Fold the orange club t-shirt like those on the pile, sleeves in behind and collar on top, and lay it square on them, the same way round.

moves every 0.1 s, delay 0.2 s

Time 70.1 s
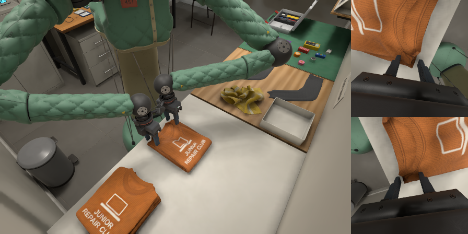C550 R475693372514598490579482441048e351599350 L497693401515598490421518559045e607621442

R501505501501500502500 L501506501
R500503501 L501503501501500501500
R500502501 L500501501
hold
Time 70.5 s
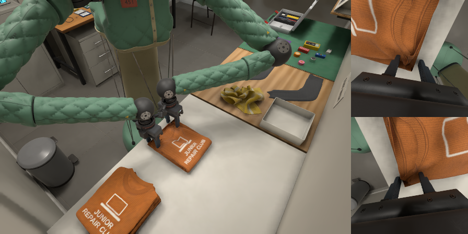C550 R475697372511599492579487440048e354599349 L497697400511599492421513559048e608622444

hold
hold
hold
hold
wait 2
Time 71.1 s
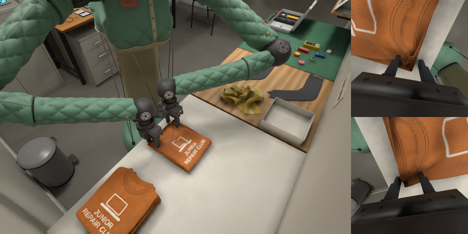C550 R475697372511599492579487440048e354600349 L497697400511599493421513559048e608622445

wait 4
R501501500500500500494 L502501500499500500494
R502501499499500499488 L503501499499500499488
R503502499498500498500 L503501499499500498500
R502502500499500499490 L503501500498500498490
R502501499499500499490 L503501499498500498490
R502502499498500498496 L503502500499500497495
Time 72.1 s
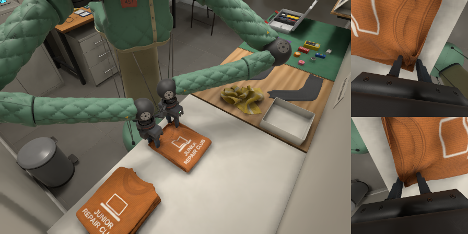C550 R476697371513599491579484441036e354600349 L498697400512599491421515559036e608622444

R503502499497500497500 L504501499498500497500
R503502499497500497492 L503501499497500497493
R503501498497500496500 L504501499497500495500
R502502499497500496492 L504501499497500495492
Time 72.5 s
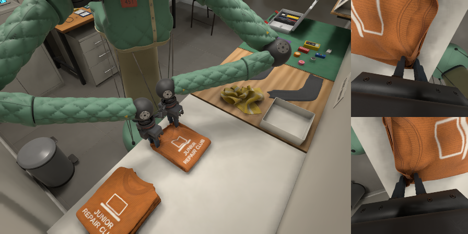C550 R477697370517598488578479441023e353601349 L499697399516598488422520559022e607622443

R502502499497500496492 L503501499497500496492
R502502499498500498495 L504501499498500497495
R502501499498500499495 L503501500499500498495
hold
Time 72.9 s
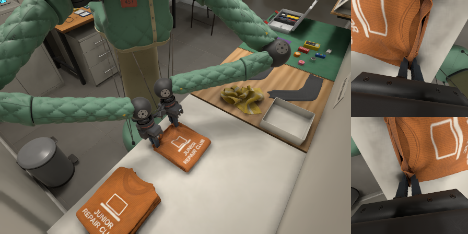C550 R479697369523596484577472442010e351602351 L500697398522596483423528558010e606622441

hold
hold
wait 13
R501498500 L502498501
R501493500 L502493501500500499500
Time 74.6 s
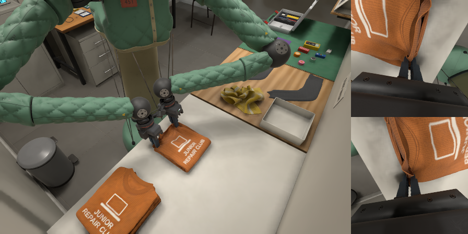C550 R479697369524595482576470443007e350603351 L500697398524595482424530557007e606621441

R501487500499500499500 L502488501
R501482500 L501483501499500499500e501490495
R501479500499500499500 L501479501498500498500e501488494
R502477500498500498500 L502477500e502488495
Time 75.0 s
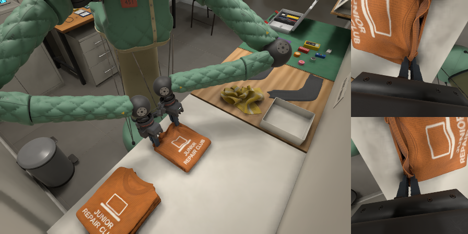C550 R479693369525595482576469443007e350602351 L501693397525595482424530557007e606620441

R503477500 L504477499499499498500e503488496
R504477499499500499500 L505477498499500498500
R505479498499500499500 L505479498499500498500
R505482498498500499500 L505482498499500498500
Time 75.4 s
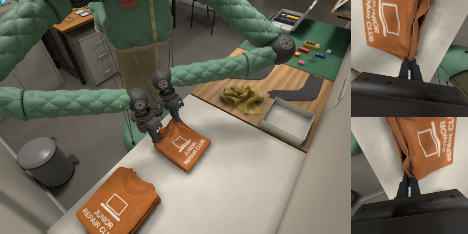C550 R480684368527594480575467443007e348597350 L502684397527594480425534556007e607615438

R504485498e503493497 L504486499499500499500
R504489499499500499500e503493497 L503489499499500499500
R503494500 L502493500
R501498501
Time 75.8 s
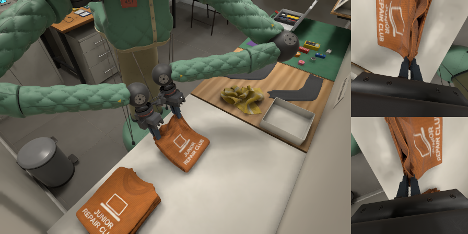C550 R482677366528593479575465444007e348594350 L503677396529593479425536556007e608611437

hold
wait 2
R501493501 L502494501
R503487500 L503487500
R505481498 L504481498
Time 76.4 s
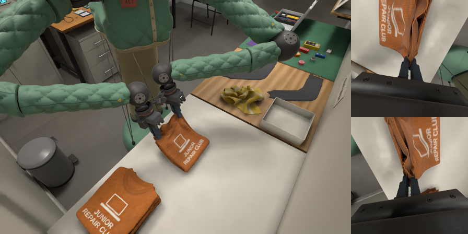C550 R482676366529593478574464444007e348593349 L504676395529593479426536556007e608610437

R506477497 L506478497500500501500
R508473495500500501500 L508474495e508483502
R509470494 L509470494e508478500
R511468492501500501500 L511468492
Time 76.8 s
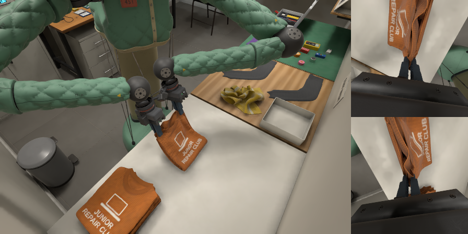C550 R484668365529593479574464444007e349589348 L506668394528594479425535556007e610606438

R513466490 L513466490501500500500
R515466489e513480493 L515466489501500501500
R517464487 L517464487
R518466486500500501500 L518466486
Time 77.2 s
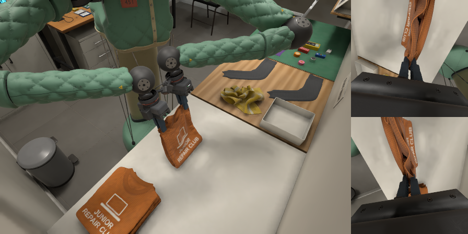C550 R489654361528594480575466443007e352582346 L511654389528594480425534557007e614597438

R519468484 L519467485500499500500
R519470483500500501500 L519470484501499501500
R519472483 L519473483
R519474483 L519475483
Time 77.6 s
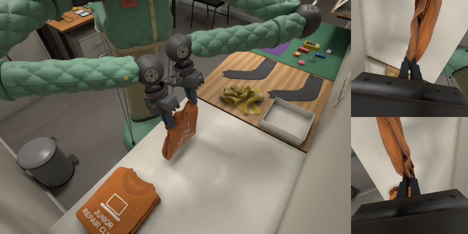C550 R497640354527594480575467443007e359573343 L519640383527594480424533556007e619587442

R518478484500500501500e519489495 L518477485e506485506
R516481486e517491495 L516481487500500500500
R514484488e516494496 L514484488e502494503
R511488491500499500500 L511488490e504497504
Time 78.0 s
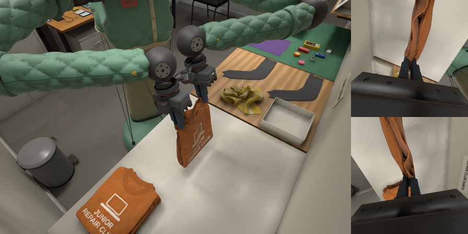C550 R505630346525595481576468443007e366567341 L527630375526595481424532557007e622580445

R508491493 L508491493500500500500e502497502
R504493496 L504493496
L500498500500500500500
hold
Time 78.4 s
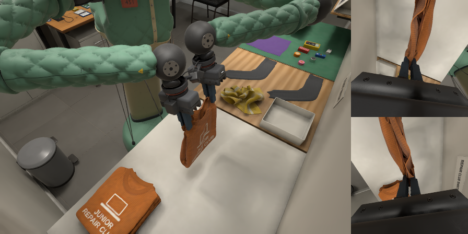C550 R510626342525595481576469443007e370564340 L531626371526595482424532557007e624577447

hold
hold
hold
hold
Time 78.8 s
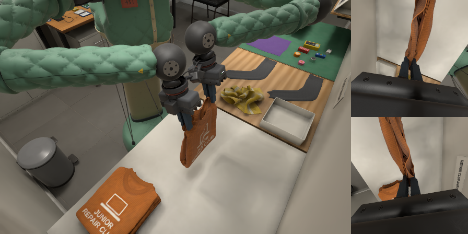C550 R510626342525595481576469443007e371564340 L531626371525595482424531557007e624577448

R498499501 L499499501
hold
hold
hold
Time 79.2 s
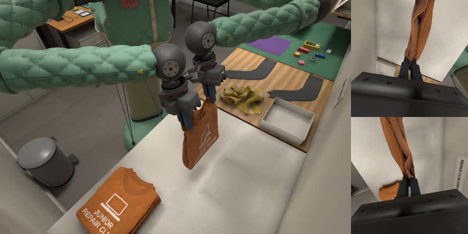C550 R510626342525595481576469443007e370564340 L531626371525595482424531557007e624577447

hold
hold
R500498501
hold
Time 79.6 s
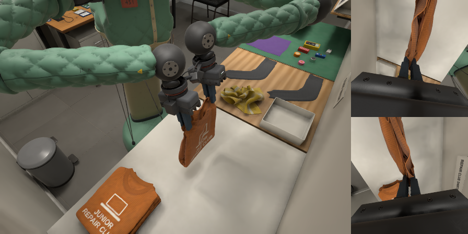C550 R510626342525595481576469443007e370564340 L531626371525595482424531557007e624577447

B500500497
B499501486
B498502469
B496503453
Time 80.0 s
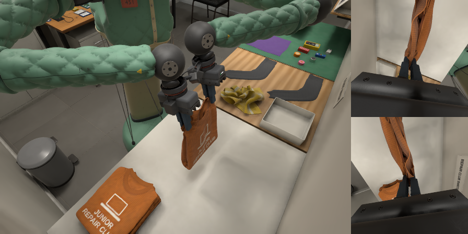C550 R509626341525595481576469443007e370564341 L530626370525595481424531558007e623577447

B495503444
B496503441
B496503444
R501499501 B497502453
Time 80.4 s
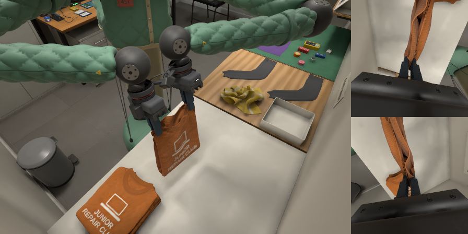C550 R483626336522595477567469432007e348564354 L509626361522595478434531568007e614577426

L502499501 B498501469
R502499501500501500500
R503499501
hold
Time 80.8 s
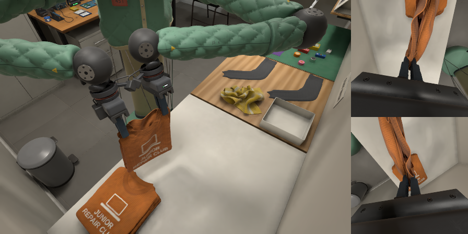C550 R462626334520595475558468425007e328564370 L490626356520595475442532575007e601577406

hold
hold
hold
hold
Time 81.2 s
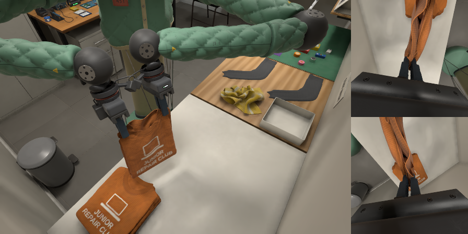C550 R463626334519595475558469425007e328564371 L491626356519595475442531575007e601577405

hold
hold
hold
hold
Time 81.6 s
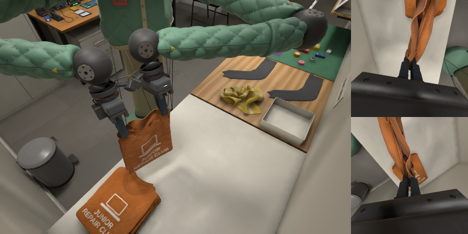C550 R462626334519595475558468425007e328564371 L491626356520595475442531575007e601577405

hold
hold
hold
hold
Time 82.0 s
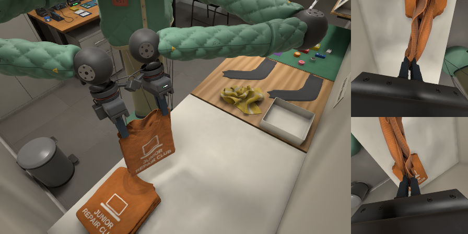C550 R462626334519595475558469425007e328564371 L491626356520595475442531575007e601577405

hold
hold
hold
hold
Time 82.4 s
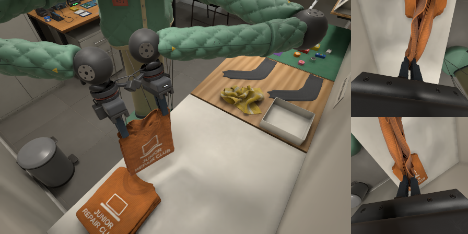C550 R462626334519595475558468425007e328564371 L491626356520595475442531575007e601577405

hold
hold
hold
hold
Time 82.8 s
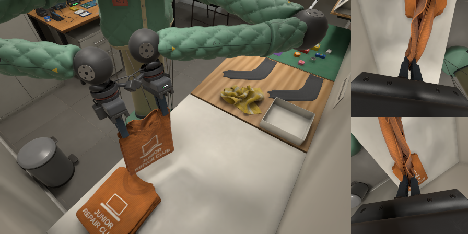C550 R462626334519595475558468425007e328564371 L491626356520595475442531575007e601577405

hold
hold
hold
hold
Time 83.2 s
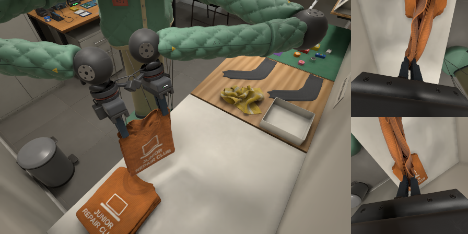C550 R462626334519595475558468425007e328564371 L491626356520595475442531575007e601577405

hold
hold
hold
hold
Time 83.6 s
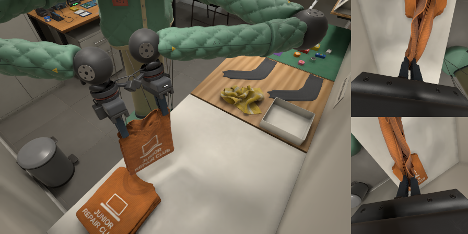C550 R462626334519595475558468425007e328564371 L491626356520595475442531575007e601577405

hold
hold
hold
hold
hold
